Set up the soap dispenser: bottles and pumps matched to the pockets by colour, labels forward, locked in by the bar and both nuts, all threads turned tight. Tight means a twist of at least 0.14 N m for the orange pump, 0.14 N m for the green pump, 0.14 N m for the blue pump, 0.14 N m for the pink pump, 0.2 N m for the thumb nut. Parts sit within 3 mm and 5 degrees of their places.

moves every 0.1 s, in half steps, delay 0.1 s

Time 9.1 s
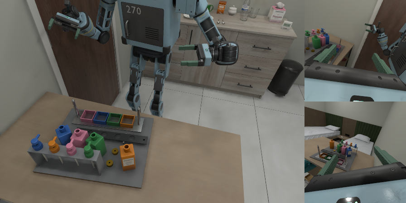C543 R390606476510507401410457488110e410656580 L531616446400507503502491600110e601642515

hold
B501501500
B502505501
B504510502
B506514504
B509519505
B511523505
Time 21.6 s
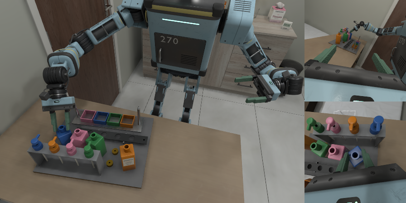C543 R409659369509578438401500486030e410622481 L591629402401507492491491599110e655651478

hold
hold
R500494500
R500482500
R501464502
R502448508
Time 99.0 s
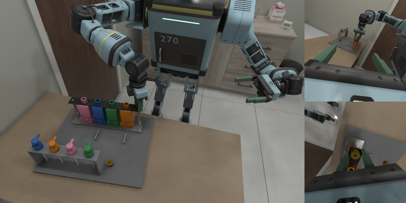C543 R485657402500600499543499410038e428579449 L591629402401507492491491599110e655651478

R500500500500392500500
R500500500500394500500
R500498500500392500500
R500500500500392500500e500502500
R500500500498392501500
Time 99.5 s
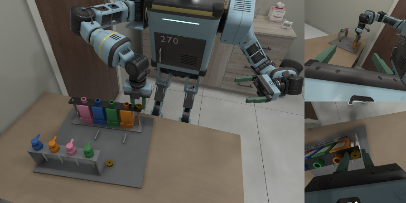C543 R485657402501600499599499489038e428581449 L591629402401507492491491599110e655651478

R500500500498394501500
R500500500501410502500
R500500500501432502500
R502502499500462500500
hold
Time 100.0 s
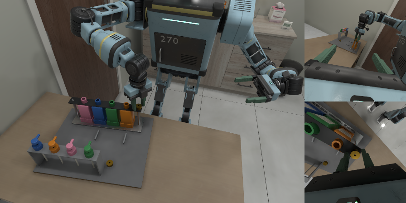C543 R485657402500600499576501565038e427582449 L591629402401507492491491599110e655651478

R500500500
R500498500500500500462
hold
R500500500
hold
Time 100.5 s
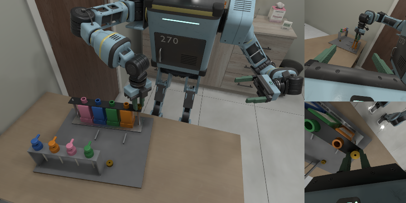C543 R485657402500600499575501567025e427582449 L591629402401507492491491599110e655651478

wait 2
R500500500500528500500e502492499
R500500500500558500500
R500500500500582500500
R500500500500598500500
R500500500500606500500e502494499
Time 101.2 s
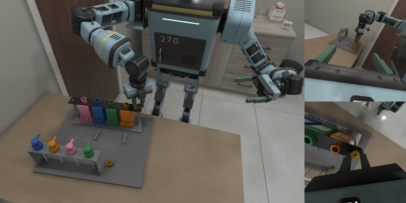C543 R485657402500600499594500534025e428581449 L591629402401507492491491599110e655651478

R500500500499608498500
R500500500499608498500
R500502500500606500500e502492499
R500502500500606500500
R500502500500608500500
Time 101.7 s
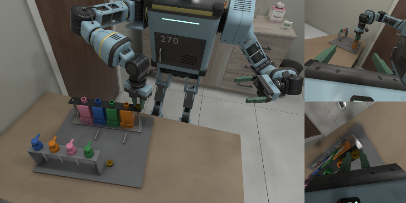C543 R485657402500600499579500438025e428580449 L591629402401507492491491599110e655651478

R500502500499610498500e502494499
R500502500499608498500
R500502500500606500500
R500502500500606500500
R500502500500608500500e504490499
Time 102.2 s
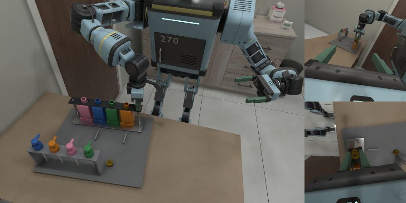C543 R485657402500600499488499401025e428578449 L591629402401507492491491599110e655651478

R500502500500610500500
R500502500500606500500
R500502500500608500500
R500502500500608500500e504490499
R500502500500608500500
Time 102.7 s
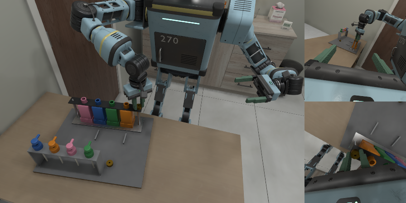C543 R485657402500600499409500458025e429577449 L591629402401507492491491599110e655651478

R500502500500606500500
R500502500500608500500e504490499
R500502500500608500500
R500502500500608500500
R500502500500608500500
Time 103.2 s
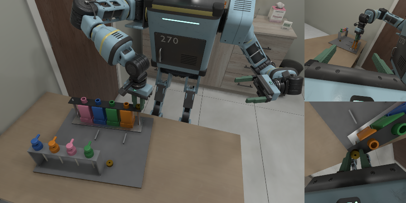C543 R485657402500600499417500556025e430574448 L591629402401507492491491599110e655651478

R500502500500606500500e506488498
R500502500500606500500
R500502500500604500500
R500502500500590500500
R498502501500570500500e504486501
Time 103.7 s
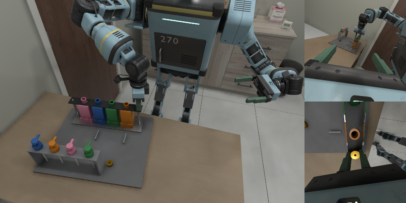C543 R485657402500600499503501600025e432571448 L591629402401507492491491599110e655651478

R498502501500540500500
hold
hold
R500502500500500500514
hold
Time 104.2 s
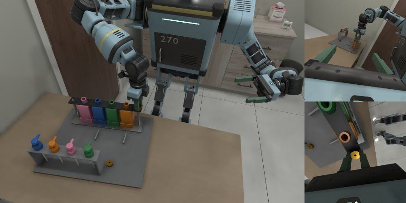C543 R485657402500600499535501594024e433569448 L591629402401507492491491599110e655651478

hold
hold
R500498500500494500500
R500498500500472500500
R500500500500446500500
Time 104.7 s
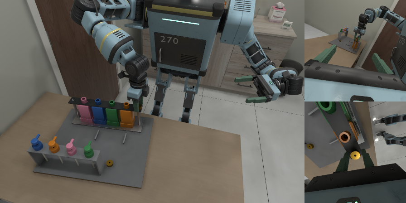C543 R485657402500600499534501594038e432569448 L591629402401507492491491599110e655651478

R500502500500418500500
R500500500500402500500
R500500500500394500500
R500500500500392500500e496506501
R500500500500392500500
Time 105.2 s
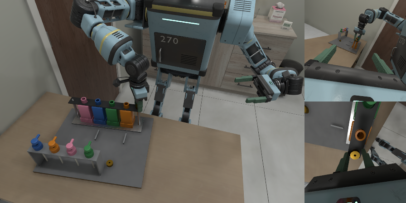C543 R485657402500600499459501591038e431573448 L591629402401507492491491599110e655651478

R502500499500392500500
R500500500500392500500
R500500500500392500500e498506501
R500500500500392500500
R500500500500392500500
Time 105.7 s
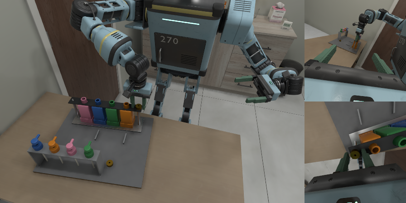C543 R485657402500600499401500513038e430575449 L591629402401507492491491599110e655651478

R500502500500392500500
R500500500500392500500e498504501
R500500500500394500500
R502500499500394500500
R500500500500392500500
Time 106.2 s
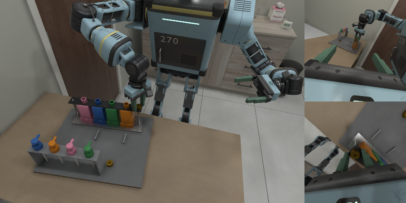C543 R485657402500600499437499422038e429577449 L591629402401507492491491599110e655651478

R500500500500392500500e500502500
R500500500500392500500
R500500500500392500500
R498502501500392500500
R500500500500392500500e498502501
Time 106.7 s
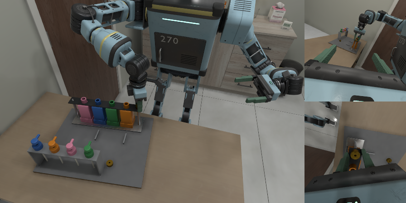C543 R485657402500600499534499406038e428579449 L591629402401507492491491599110e655651478

R500500500500392500500
R502500499500392500500
R500500500500392500500
R500500500500392500500e502500499
R500500500500390500500
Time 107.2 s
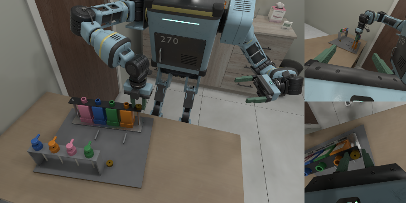C543 R485657402501600499598499480038e427581449 L591629402401507492491491599110e655651478

R500500500500394500500
R500502500501412502500
R500500500499430502500
R500500500500462500500
R500500500500488500500
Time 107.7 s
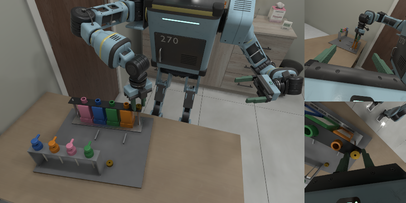C543 R485657402500600499578501563038e427582449 L591629402401507492491491599110e655651478

R500500500500498500500
R500500500500500500462
hold
hold
hold
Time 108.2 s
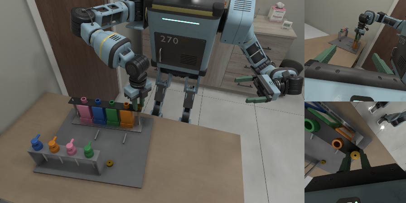C543 R485657402500600499574501567026e427582449 L591629402401507492491491599110e655651478

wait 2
R500500500500526500500e502492499
R500500500500556500500
R500500500500580500500
R500500500499596498500
R500500500499604498500e500494500
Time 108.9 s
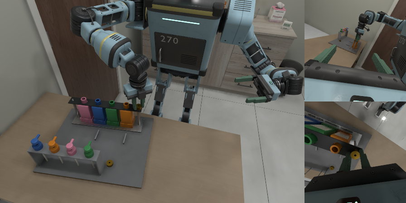C543 R485657402500600499593500536026e428581449 L591629402401507492491491599110e655651478

R500500500500604500500
R500500500500606500500
R500500500500604500500
R500500500500604500500e502492499
R500500500499604498500
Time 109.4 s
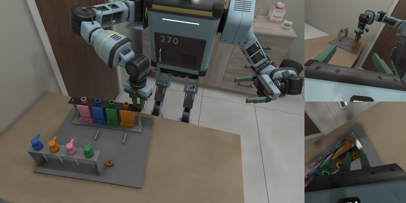C543 R485657402500600499581500442026e428580449 L591629402401507492491491599110e655651478

R500500500499606498500
R500500500500606500500e502492499
R500500500500604500500
R500500500500606500500
R500500500500606500500
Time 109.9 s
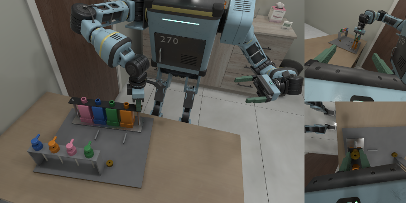C543 R485657402500600499496499400026e429579449 L591629402401507492491491599110e655651478

R500500500500604500500e502490501
R500500500500604500500
R500500500500606500500
R500500500500604500500e502490499
R500500500500604500500
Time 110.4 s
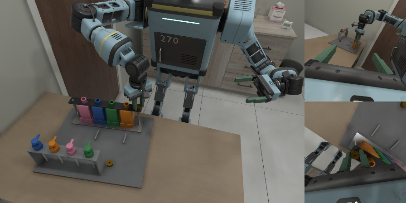C543 R485657402500600500414500450026e429577449 L591629402401507492491491599110e655651478

R500500500500606500500
R500500500500604500500
R500500500500606500500e506488498
R500500500500604500500
R500500500500604500500
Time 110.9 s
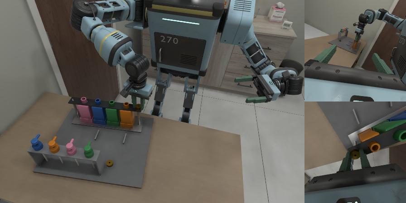C543 R485657402500600500411500545026e430575448 L591629402401507492491491599110e655651478

R500500500500602500500
R500500500500586500500
R500500500500568500500
R500500500500550500500e506488498
R500500500500536500500
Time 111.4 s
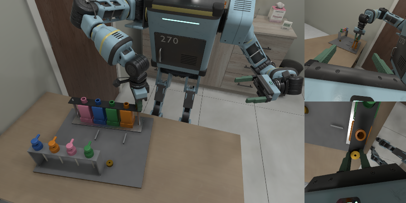C543 R485657402500600499475501597025e431573448 L591629402401507492491491599110e655651478

R500500500500528500500
R500500500500526500500
R500500500500518500500
hold
hold
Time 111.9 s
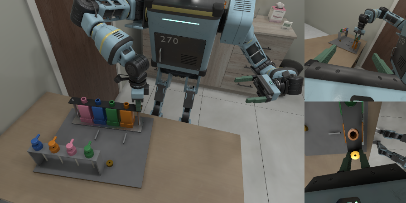C543 R485657402500600499500501600024e432571448 L591629402401507492491491599110e655651478

R500500500500502500516
hold
hold
hold
R500498500
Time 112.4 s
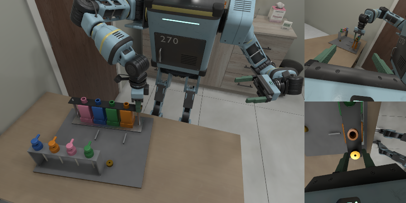C543 R485657402500600499501501600040e432571448 L591629402401507492491491599110e655651478

R500488500
R500476500500500500506
R496474493499496504500
R488478478496492507500
R475484453493484514500
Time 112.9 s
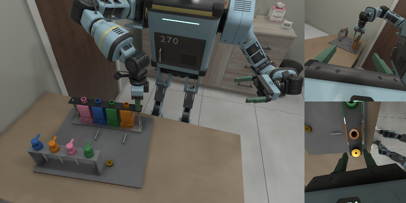C543 R484653400498600499499501600046e432569449 L591629402401507492491491599110e655651478

R463490429492478519500
R456494416491476523500
R455498415490474523500
R458500416490474525500
R458500416490474525500
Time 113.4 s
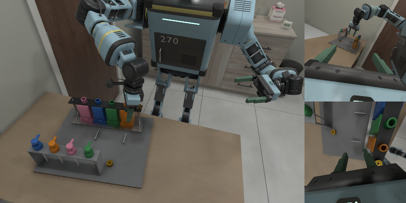C543 R474650380481598489477507597046e439569444 L591629402401507492491491599110e655651478

R461508421490474523500e538512480
R462518427488474524500
R469530436488472526500
R474546447490472525500e522546482
R480560456488472524500e514558484
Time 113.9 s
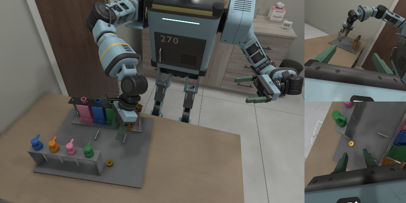C543 R464655361464589473452506587046e449575438 L591629402401507492491491599110e655651478

R484572463488472524500e510566489
R488570470490474523500e511566493
R490570478491478521500e512566497
R494550483493484514500e506550500
R497532490496490507500e502534501
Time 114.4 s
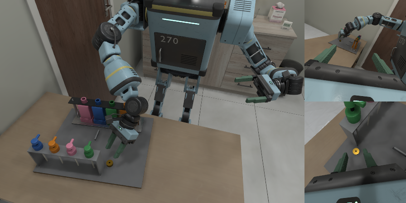C543 R460673352454577457433501574046e453592435 L591629402401507492491491599110e655651478

R499516496497494503500
hold
R501502502500500500500
hold
hold
hold
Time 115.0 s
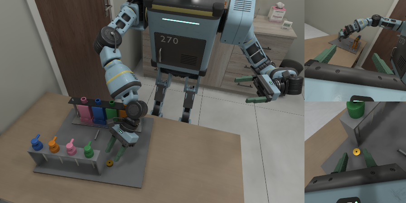C543 R460676351454576454430501571046e453596436 L591629402401507492491491599110e655651478

R495510497
R492520494
R487534491501502502500
R484538486
R489536488
